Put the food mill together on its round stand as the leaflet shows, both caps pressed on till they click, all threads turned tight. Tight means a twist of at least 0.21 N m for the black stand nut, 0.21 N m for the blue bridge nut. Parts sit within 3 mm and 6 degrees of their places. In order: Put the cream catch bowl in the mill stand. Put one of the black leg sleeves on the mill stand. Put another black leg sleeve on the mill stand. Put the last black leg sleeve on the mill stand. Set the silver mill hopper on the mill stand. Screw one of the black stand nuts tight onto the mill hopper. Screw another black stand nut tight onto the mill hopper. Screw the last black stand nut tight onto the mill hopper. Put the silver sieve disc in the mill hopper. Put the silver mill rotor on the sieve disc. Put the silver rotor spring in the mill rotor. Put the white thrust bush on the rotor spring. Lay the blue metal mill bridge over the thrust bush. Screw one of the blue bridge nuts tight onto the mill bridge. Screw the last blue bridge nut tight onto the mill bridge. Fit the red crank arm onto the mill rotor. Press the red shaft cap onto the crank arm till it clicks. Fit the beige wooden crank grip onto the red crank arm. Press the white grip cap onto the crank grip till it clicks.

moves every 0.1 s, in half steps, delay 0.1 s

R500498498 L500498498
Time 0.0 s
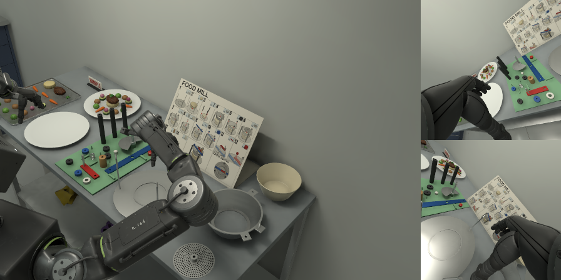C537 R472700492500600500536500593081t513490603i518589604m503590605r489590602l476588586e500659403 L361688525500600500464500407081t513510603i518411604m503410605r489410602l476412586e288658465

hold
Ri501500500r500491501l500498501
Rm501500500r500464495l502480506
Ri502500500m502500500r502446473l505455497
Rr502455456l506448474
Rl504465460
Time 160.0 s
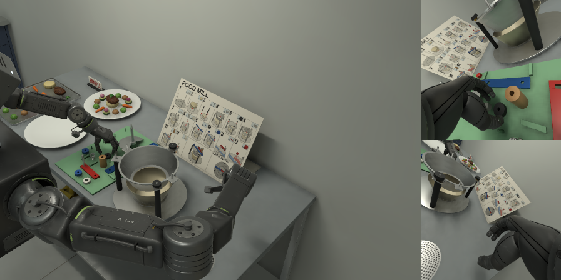C537 R525711455500600500502500600040t513514605i520566605m505566605r492534555l482533550e498651365 L410752558500600500400500493038t513485604i520436606m505436605r491467555l482467550e326675531

hold
hold
hold
L500498498
L502498498
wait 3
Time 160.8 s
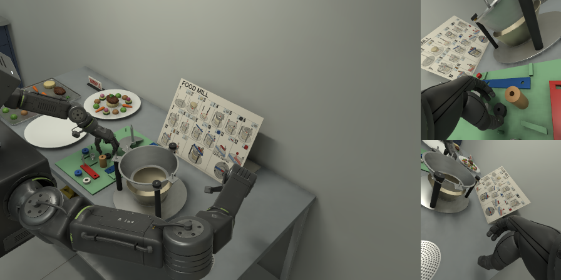C537 R526711455500600500502500600040t513514605i520566605m505566605r492534555l482533550e498651365 L410752558500600500400500493038t513485604i520436606m505436605r491467555l482467550e326675531

L500504498
L500512498
L500522498
L498528500
L498528500
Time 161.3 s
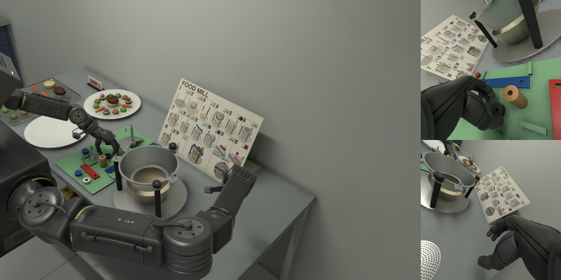C537 R526711455500600500502500600040t513514605i520566605m505566605r492534555l482533550e498651365 L411755557500600500400500493038t513485604i520436606m505436605r491467555l482467550e327676531

L498522498
hold
hold
hold
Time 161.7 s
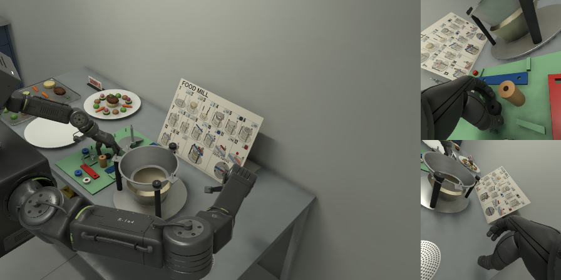C537 R525711455500600500502500600040t513514605i520566605m505566605r492534555l482533550e498651365 L410758557500600500400500493038t513485604i520436606m505436605r491467555l482467550e328678531

hold
Lt500495500i500506500m500505500
hold
Lt500495500i500506500
Lt500496500i500506500m500505500
Lt500496500i500506500m500505500
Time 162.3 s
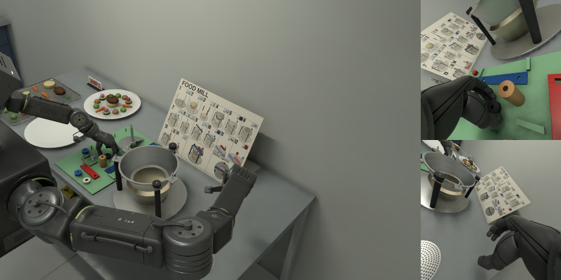C537 R526711455500600500502500600040t513514605i520566605m505566605r492534555l482533550e498651365 L411758557500600500400500493027t513481605i520442606m505440605r491467555l482467550e328678531

Lt500496500i500506500
Lt499500500i500507500m501500500
Lt500495499i499503499m500501499
Lt501490497i499504498m500503498r500499498l500500499
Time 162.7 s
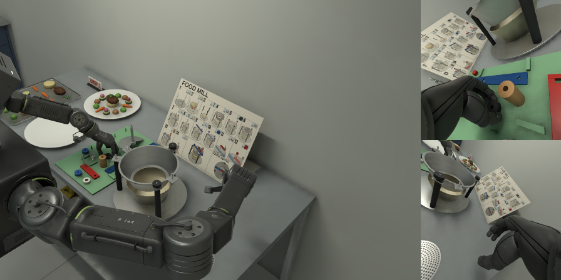C537 R526711455500600500502500600040t513514605i520566605m505566605r492534555l482533550e498651365 L411758557500600500400500493023t512480605i521447606m506443605r491467555l482467550e328678531

Lt502487497m499505499r500500497l500500498
L498494500t502491498m500503500
L498484498t501492498m500504499r500500498l501500498
L500462496502496498500r500500498l501499498
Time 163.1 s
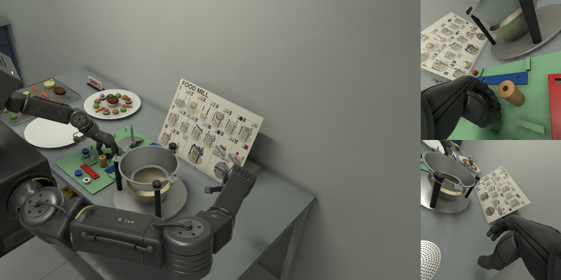C537 R526711455500600500502500600040t513514605i520566605m505566605r492534555l482533550e498651365 L410758558500600500400500493021t513478604i520446606m505443605r492466553l482467548e328678531

L501436492502494498500r500500498
L508406479500488500500e478448504
L516380460500484500500t501491498i499505499r500500498l500500498
L525366439500480500500t501489497i499506498m500505498r500500498
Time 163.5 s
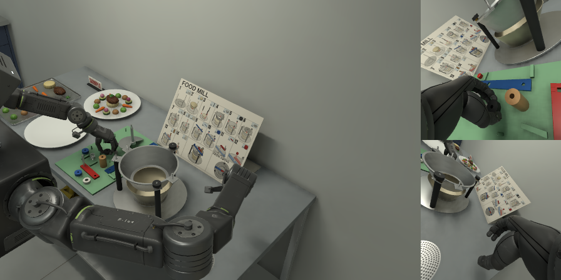C537 R525711455500600500502500600040t513514605i520566605m505566605r492534555l482533550e498651365 L411747556500600500401500489021t513478604i520446605m505444605r492466551l482466546e324671531

L535362416500476500500t501488497r500500498
L543370399498474498500r500499498l500500498
L551380384498472498500
L555396377500474498500l500499499
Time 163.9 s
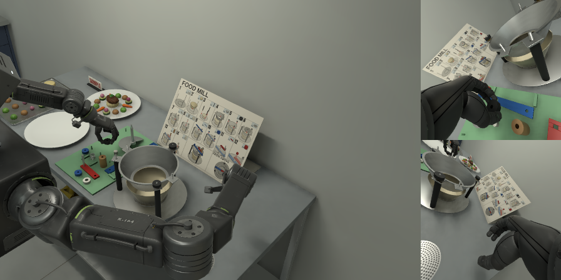C537 R525711455500600500502500600040t513514605i520566605m505566605r492534555l482533550e498651365 L417726543501600500403501477021t513478604i520447605m506444605r492466548l482466544e322664531

L556412375500476498500e560478517
L551432384500478498500e572480518
L546452394500482498500r500499499
L535478416498486500500
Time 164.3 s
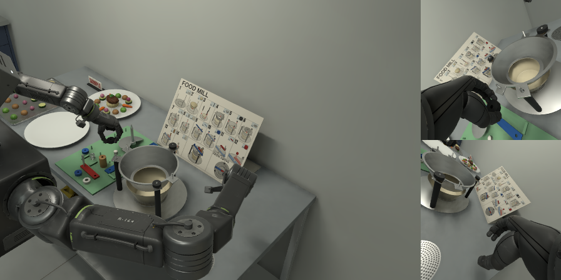C537 R526711455500600500502500600040t513514605i520566605m505566605r492534555l482533550e498651365 L426712524501600501407501464021t513478604i520447605m506444605r492466548l482465543e332661534

L525500439
L514516462498494500500
L506520481
L499518492
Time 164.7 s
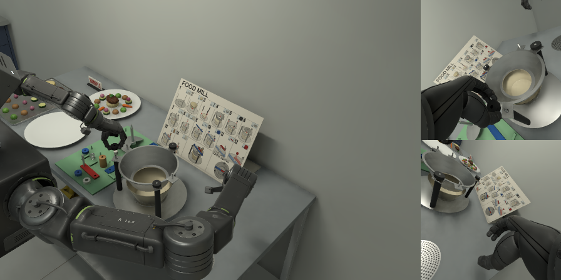C537 R526711455500600500502500600040t513514605i520566605m505566605r492534555l482533550e498651365 L430712514501600500409501460021t513478604i520447605m506444605r492465547l482465543e338661535

L498512498500500498500
hold
hold
hold
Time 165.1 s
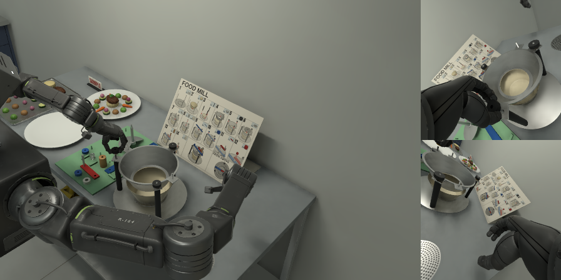C537 R526711455500600500502500600040t513514605i520566605m505566605r492534555l482533550e498651365 L431714513502600500409501459021t513478604i520447605m506444605r492465547l482465543e339663535

hold
hold
hold
L496500500
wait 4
L496500496506500503500
L495502494511500505500
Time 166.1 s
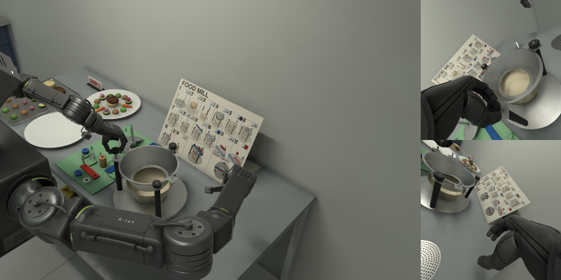C537 R526711455500600500502500600040t513514605i520566605m505566605r492534555l482533550e498651365 L430714514502600500409501459021t513478604i520447605m506444605r492465547l482465543e339663535

L497506494
L498510496
L498512498
L498514500
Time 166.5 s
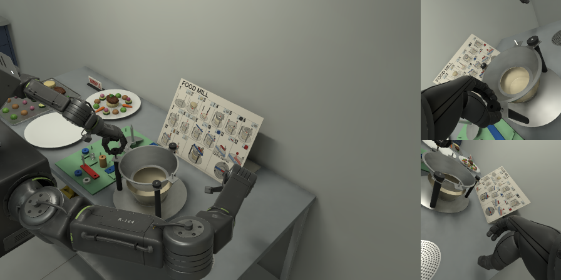C537 R526711455500600500502500600040t513514605i520566605m505566605r492534555l482533550e498651365 L430715513499600505409501459021t513478604i520447605m506444605r492465547l482465543e341664535

L498514500
L498516498
L496514498
L496514498
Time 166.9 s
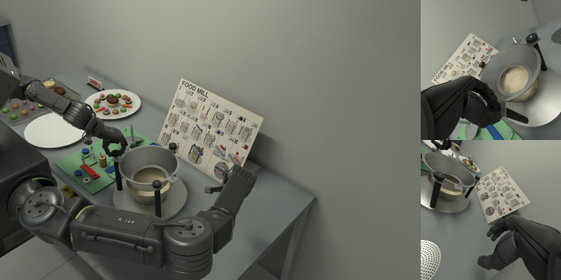C537 R526711455500600500502500600040t513514605i520566605m505566605r492534555l482533550e498651365 L430718513499600505409501459021t513478604i520447605m506444605r492465547l482465543e341665535

hold
hold
hold
L484502498496500498500t501492498i499505499r500499500
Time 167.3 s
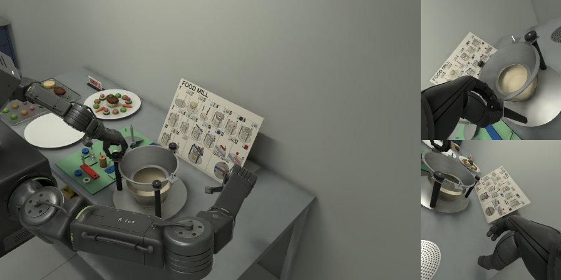C537 R526711454500600500502500600040t513514605i520566605m505566605r492534555l482533550e498651365 L430719513500600505409501459020t513477604i520446605m506443605r492465547l482465543e341666535

L475502493492500499500t500498500i500502500m500502500r500499500
L489504477492500499500t500501500i500500499m500501500r500501500
L510504465t500503500i499501499m500501499r500501500e530500503
L526504477t500505500i499501499m500502499
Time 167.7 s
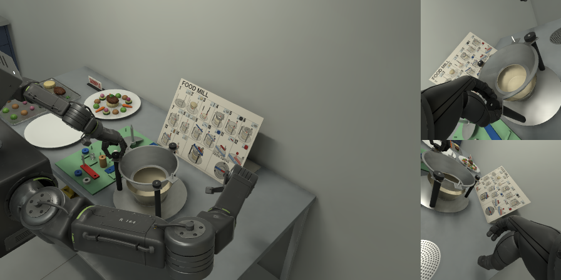C537 R526711455499600500502500600040t513514605i520566605m505566605r492534555l482533550e498651365 L430719512500600502409501459023t513476604i521443606m506438606r492465547l482465543e340666535

L529500505t500503500m500503499
L510498539
L487498562i500497500m500501500r500500502l500501503
L464498556t499501500i500497500r500501505
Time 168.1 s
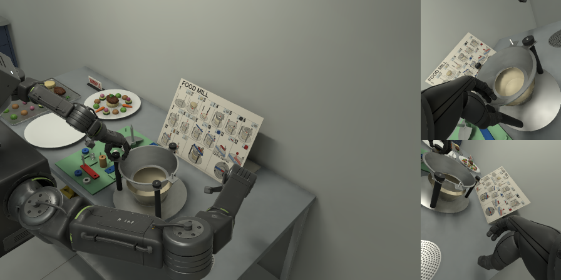C537 R526711454500600500502500600040t513514605i520566605m505566605r492534555l482533550e498651365 L433720513500600501409500459027t515481604i520444605m506440605r492465547l482465543e342665535

L452500538t494498500
L462500498t493494500
L481500458t498498500r500500502l501501502
L511498436t500499500m500499500l501501502
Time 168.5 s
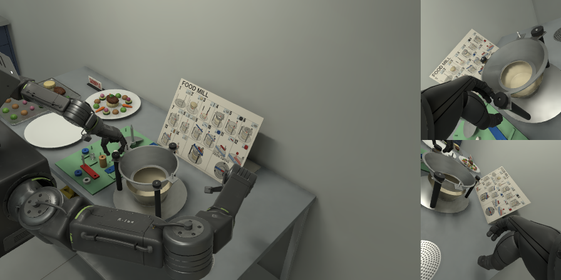C537 R525711455500600500502500600040t513514605i520566605m505566605r492534555l482533550e498651365 L427720518500600501409501459028t512481604i520440605m506441605r492466552l482466546e335665534

L533498434t501500500r500500502e563506505
L540498461i500507499l500500501e561504503
L534498496m500505499l500500501e540498501
L510498539i500501500l500500501e500494500
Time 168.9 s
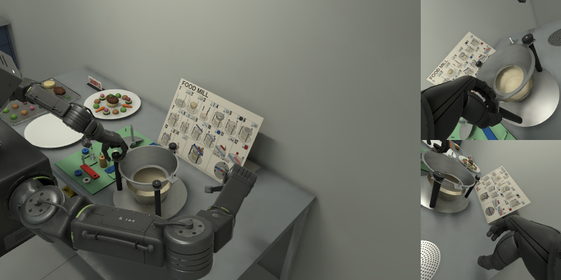C537 R526711454500600500502500600040t513514605i520566605m505566605r492534555l482533550e498651365 L432720510500600501409500459028t512481604i520441605m506439605r492466554l482467548e344666535

L485500564m500501500r500500501l500500501e468492498
L462500559i500499500l500500501e445492496
L452500538e445494494
L463500496t495494499
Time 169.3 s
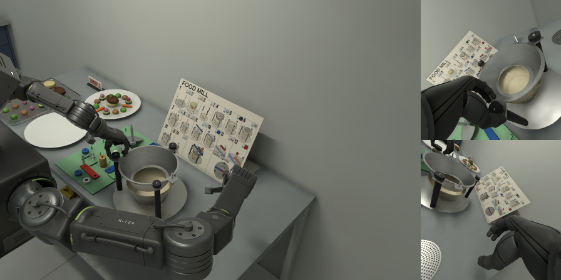C537 R526711454500600500502500600040t513514605i520566605m505566605r492534555l482533550e498651365 L430720517500600501409500459031t515484605i520441605m506441605r492466555l482467549e337665534

L483500458t499498499
L511498434t500499500
L533500434t500501500i500503500
L538500461i500507500
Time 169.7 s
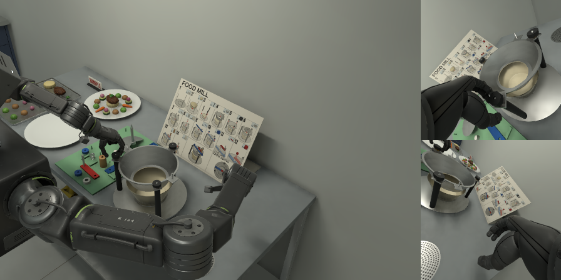C537 R526711455500600500502500600040t513514605i520566605m505566605r492534555l482533550e498651365 L428720513500600501409501459031t512480604i520435605m505438606r492466555l482467550e340666535

L532500498
L510498539i500501500
L487498564
L464500558e445484498
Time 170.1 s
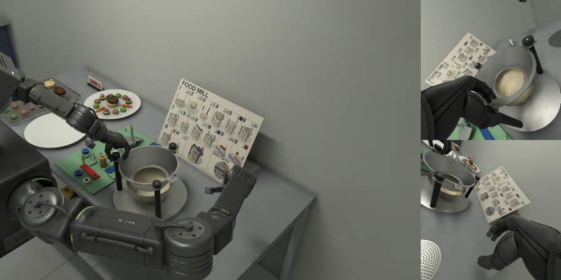C537 R526711454500600500502500600040t513514605i520566605m505566605r492534555l482533550e498651365 L433720512500600501409500459029t514482604i520441605m506440605r492466555l482467550e342666535

L454500537t496496500i500499500e443486496
L463500496t496494500
L481498456t499498500
L511498434
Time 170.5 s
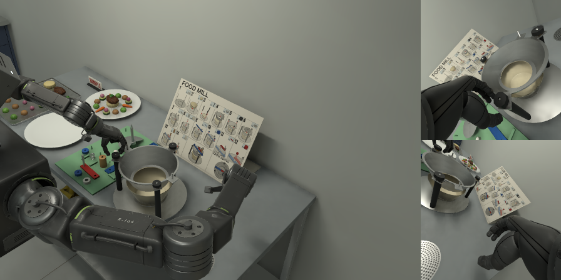C537 R525711455500600500502500600040t513514605i520566605m505566605r492534555l482533550e498651365 L427720518500600501409501459028t512481605i520440605m506440605r492466555l482467550e336665534

L533498434t501500500
L540500463i501508499
L532500498
L510500539i500501500
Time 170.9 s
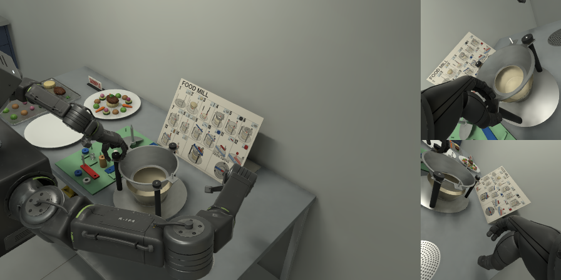C537 R526711455500600500502500600040t513514605i520566605m505566605r492534555l482533550e498651365 L432720510500600501409500459028t513481605i520441605m506439605r492466555l482467550e344666535

L485500562
L462500559
L452500538t495497499
L463500496t494494499
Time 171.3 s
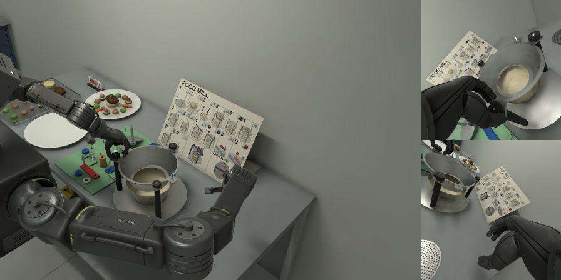C537 R526711454500600500502500600040t513514605i520566605m505566605r492534555l482533550e498651365 L430720517500600501409500459031t515484605i520441605m506440605r492466555l482467550e337666534

L483500458t498498499e500498502
L511498436
L533498434t501501500
L538498461i500507499
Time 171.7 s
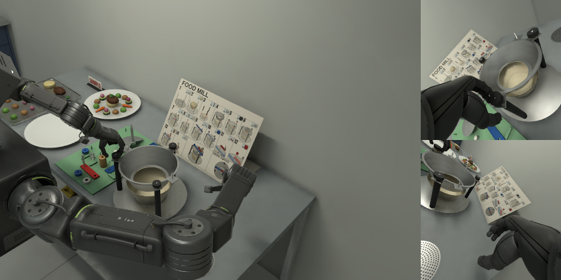C537 R526711455500600500502500600040t513514605i520566605m505566605r492534555l482533550e498651365 L428720513500600501409501459031t512480604i520436606m505438606r492466555l482467550e340666535

L532498496
L510498539i500501500
L487500564
L464500558i500499500
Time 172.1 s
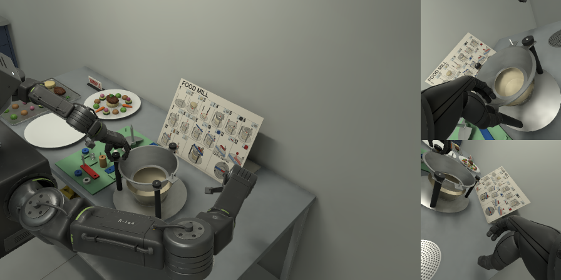C537 R526711454500600500502500600040t513514605i520566605m505566605r492534555l482533550e498651365 L433720512500600501409500459029t514482604i520441605m506440605r492466555l482467550e342666535

L454500537t495497500
L463500496t495494500
L481500458t499497500e502500500
L509498435t500499500e539504504
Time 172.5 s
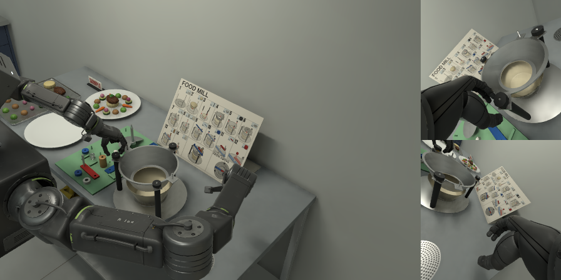C537 R525711455500600500502500600040t513514605i520566605m505566605r492534555l482533550e498651365 L427720518500600501409501459029t512481605i520440605m506440605r492466555l482467550e335666534

L533498434e565504505
L540500461i501507500
L534500498i500504500
L510500539i500501500
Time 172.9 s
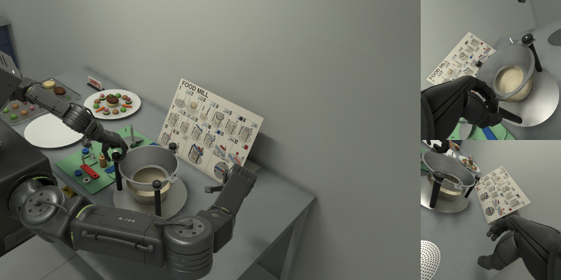C537 R526711455500600500502500600040t513514605i520566605m505566605r492534555l482533550e498651365 L432720510500600501409500459029t512481605i520440605m506439605r492466555l482467550e344666535

L485500564
L462500559
L452500542
L462500520t495494499
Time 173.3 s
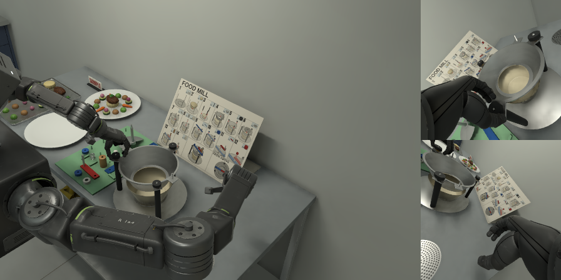C537 R526711454500600500502500600040t513514605i520566605m505566605r492534555l482533550e498651365 L430720517500600501409500459031t514484605i520441605m506440605r492466555l482467550e337665534

Lt499498499
hold
hold
Lt501501500
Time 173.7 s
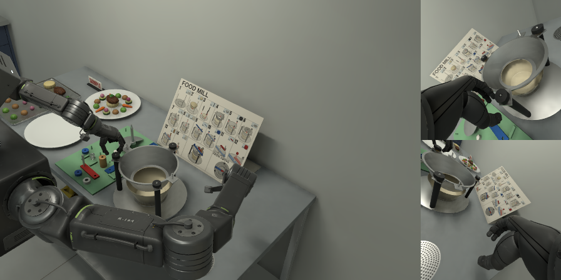C537 R526711455500600500502500600040t513514605i520566605m505566605r492534555l482533550e498651365 L427720519500600501409500459028t512480604i520441605m506440605r492466555l482467550e334665534

hold
L497500488
L498500462
L509498441
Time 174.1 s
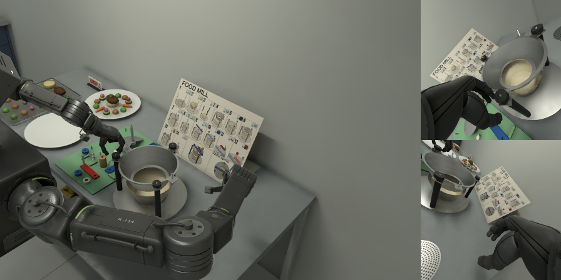C537 R526711455500600500502500600040t513514605i520566605m505566605r492534555l482533550e498651365 L427720518500600501409500459028t513481604i520441605m506440605r492466555l482467550e335666534

L527498433e561506505
L538498447
L540498477i500507499
L524498517i500502500m500505499
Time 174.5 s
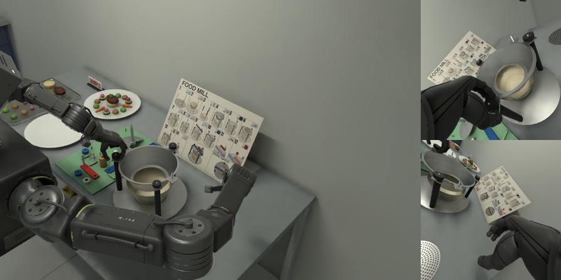C537 R526711455500600500502500600040t513514605i520566605m505566605r492534555l482533550e498651365 L431720510500600501409500459030t513481604i520440605m505438606r492466555l482467550e343666535

L498498555
L473500563i500499500
L455500551
L456500519t494495500
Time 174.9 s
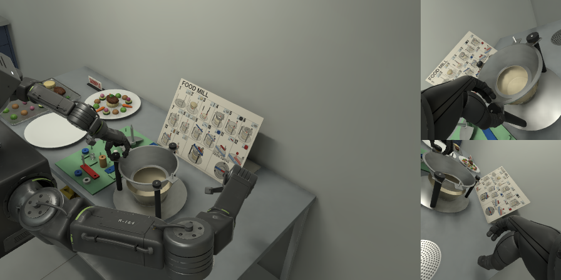C537 R526711454500600500502500600040t513514605i520566605m505566605r492534555l482533550e498651365 L431720516500600501409500459033t517486605i520441605m505441605r492466555l482467550e338666534

L471500475t497496500m500499500
L496500444e524502501
L522498431
L538500445t501500500i501506500
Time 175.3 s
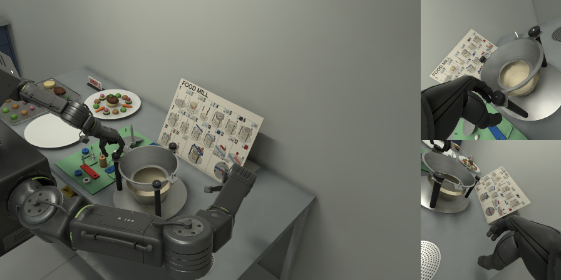C537 R525711455500600500502500600040t513514605i520566605m505566605r492534555l482533550e498651365 L428720514500600501409501459031t512481604i519434606m505440605r492466555l482467550e338666535

L540500477i500507499m500503499
L524498519i500502500m501506499
L498498557m500502500
L473498563i500499500
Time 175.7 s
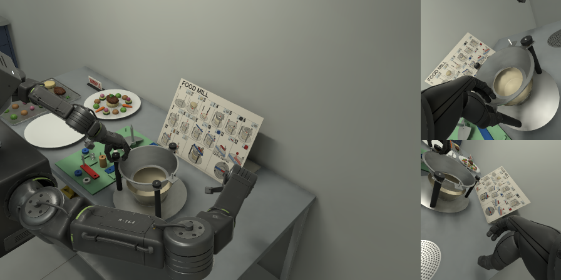C537 R526711454500600500502500600040t513514605i520566605m505566605r492534555l482533550e498651365 L433720511500600501409500459027t513481604i520441605m505441605r492466555l482467550e343666535

L453500550
L456500519500500500500t493495499
L471500475
L496500444t499499500
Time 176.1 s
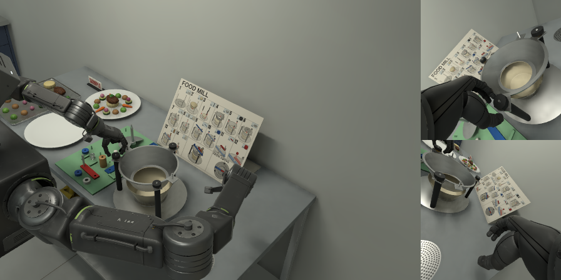C537 R525711455500600500502500600040t513514605i520566605m505566605r492534555l482533550e498651365 L427720518500600500409500459028t513481604i520441605m505441605r492466555l482467550e335666534

L523498433e557506504
L538500445i501506500e565506505
L540498477i500507499e551498504
L524498517i500502500m501505499
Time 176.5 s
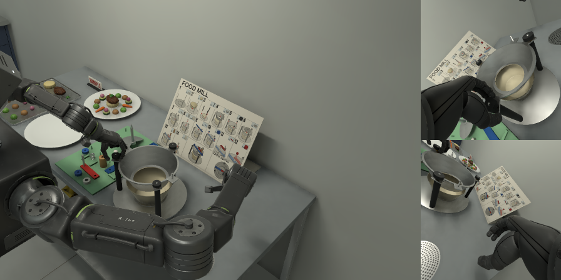C537 R526711455500600500502500600040t513514605i520566605m505566605r492534555l482533550e498651365 L431721510500600500409500459030t512481604i520440605m505438606r492466555l482467550e343667535

L498498555
L473500563i500499500m500500499
L455500551m500499500
L456500519m500499500
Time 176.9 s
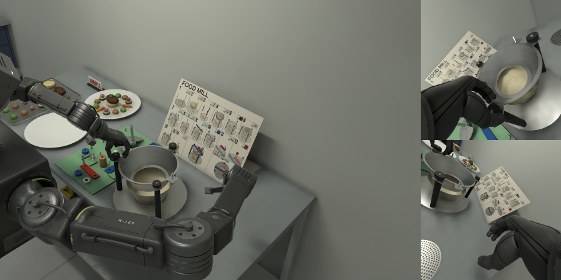C537 R526711454500600500502500600040t513514605i520566605m505566605r492534555l482533550e498651365 L431720516499600500409500459032t516486605i520441605m505441605r492466555l482467550e338665535

L471500475t497496499
L496500444t499499500
L522500431
L538500445t501500500i501506500e565506505
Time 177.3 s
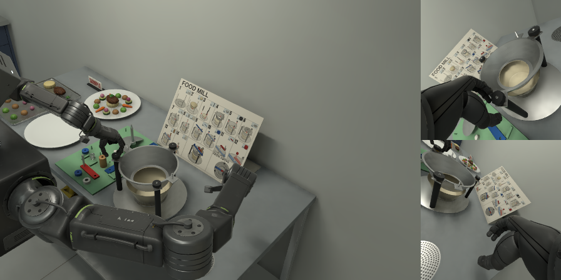C537 R525711455500600500502500600040t513514605i520566605m505566605r492534555l482533550e498651365 L427720516500600501409500459031t512481604i519435606m505440605r492466555l482467550e336666534

L540498477i500507500e551498504
L522498520i500502500m500506499
L498498557m500502500
L473500563i500499500
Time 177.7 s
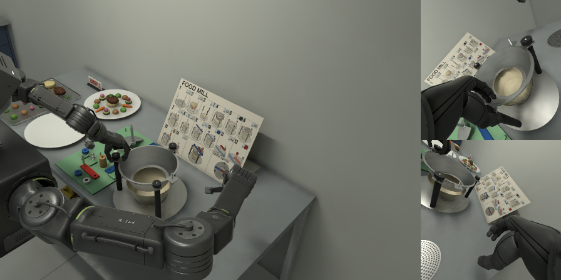C537 R526711454500600500502500600040t513514605i520566605m505566605r492534555l482533550e498651365 L433720511500600501409500459027t513481604i520441605m505441605r492466555l482467550e343666535

L455500549
L456500519t494495500
L471500475
L496500444t499499500
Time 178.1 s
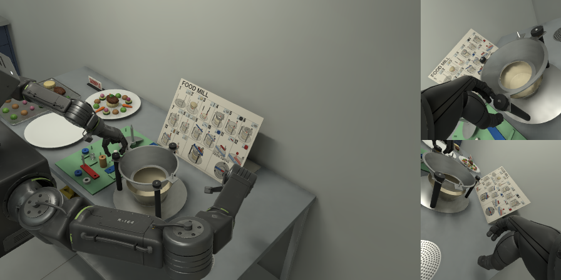C537 R525711455500600500502500600040t513514605i520566605m505566605r492534555l482533550e498651365 L428721518500600500409500459028t513481605i520441605m505441605r492466555l482467550e335666534

L522498431
L538500445e565504505
L540498477i500507499
L524498519i500502500
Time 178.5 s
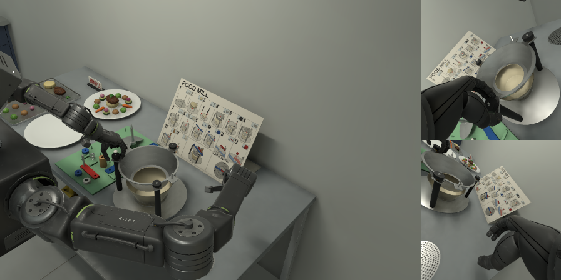C537 R526711455500600500502500600040t513514605i520566605m505566605r492534555l482533550e498651365 L431721510500600500409500459030t512481605i520440606m505438606r492466555l482467550e343667535

L498498557
L473500563i500499500
L455500551
L456500519t494495499
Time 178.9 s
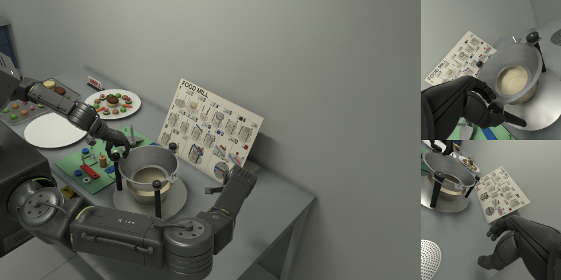C537 R526711454500600500502500600040t513514605i520566605m505566605r492534555l482533550e498651365 L432720515500600500409500459033t518486605i520441606m505441605r492466555l482467550e341666535

L473500475t497496499
L498500446t500499500
L523498435
L535500450i501505499e557502506
